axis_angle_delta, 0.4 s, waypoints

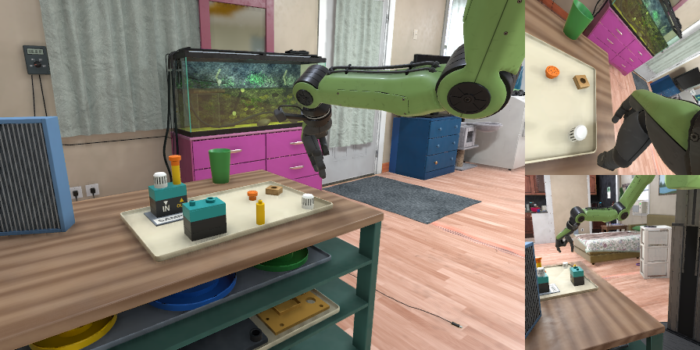R 452 -492 102, -23 -12 -97, 62 -78 -5, 38, tips 15 10 125, 15 84 126, 6 44 74, -10 40 66. Base. Camera 83 224 302, 58 -77 -26, -80 -60 -1

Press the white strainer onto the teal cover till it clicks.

position: 1.8 1.6 -1.4; rotation: -0.23 -0.03 0.97 25.6; thumb: 0.0 0.1 0.0; index: 0.0 0.0 0.0; middle: 0.0 0.0 0.0; ring: 0.0 0.0 0.0
base: 0.0 0.0 0.0
